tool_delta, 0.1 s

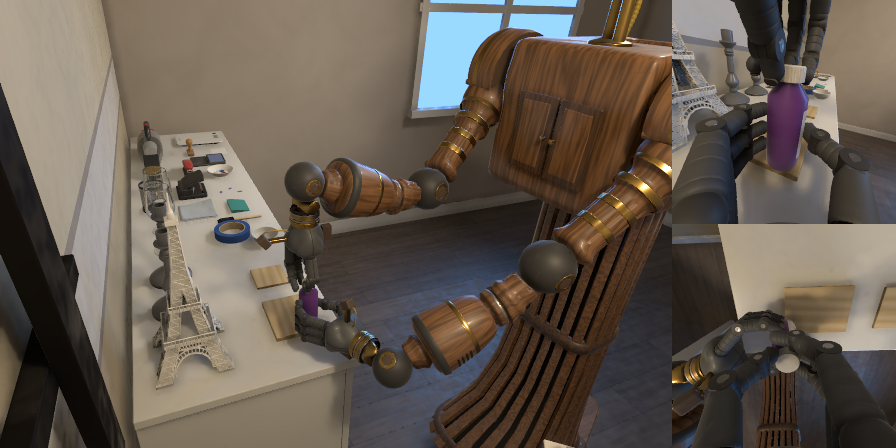R -48 558 775, 0 100 0, -42 0 91, 16, tips 0 -14 143, 23 -6 141, 0 19 147, -23 16 147. L -35 626 775, -70 0 71, 71 0 70, 35, tips 0 28 145, 23 -25 146, 0 -25 146, -23 -25 146. Camera 707, 2 47 88, 100 -3 0

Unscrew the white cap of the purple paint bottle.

R499498500500500474485t500521490i500500499m500483494r500482493 L500500500500500500485t500471488i500514496m500515496r500516496
